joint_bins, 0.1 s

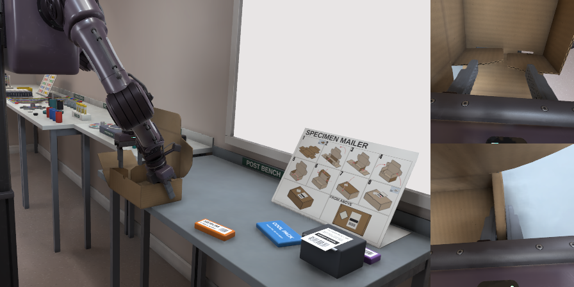R joints 14 41 -64 96 -11 -53 78, 416 -148 31, 42 0 -91, 2 -100 1, 9. L joints 60 29 -99 92 -66 -27 60, 383 91 86, 1 -1 -100, -100 -2 -1, 69. Torso joints 931. Base. Camera -266 -1240 505, 61 76 -22, 79 -61 6

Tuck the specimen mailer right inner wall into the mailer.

128 127 127 126 130 129 127 19 128 128 128 128 128 128 128 162 128 128 128 128
